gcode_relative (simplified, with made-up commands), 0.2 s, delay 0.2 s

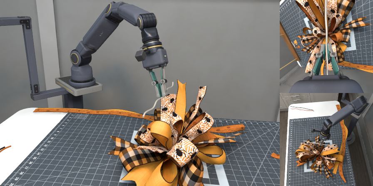R 714 -16 209, 37 -1 -93, -83 -46 -32, 5. Camera 1264 -546 481, -73 59 -34, 62 78 2

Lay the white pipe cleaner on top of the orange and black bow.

G91 G1 X-1.1 Y-1.1 Z-20.2 A1.7 B0.7 C0.5 S0.2
